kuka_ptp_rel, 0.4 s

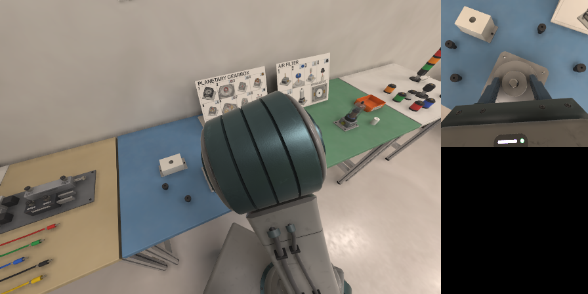R joints 93 -28 125 130 86 41 69, 368 354 118, 11 51 -85, 98 -21 0, 60. Torso joints 483. Base. Head 26 50. Camera -7 184 690, 58 28 -77, 44 -90 0

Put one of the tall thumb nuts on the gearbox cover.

PTP_REL {A1 -6.23, A2 5.50, A3 -5.00, A4 0.28, A5 -9.22, A6 -2.90, A7 9.79}
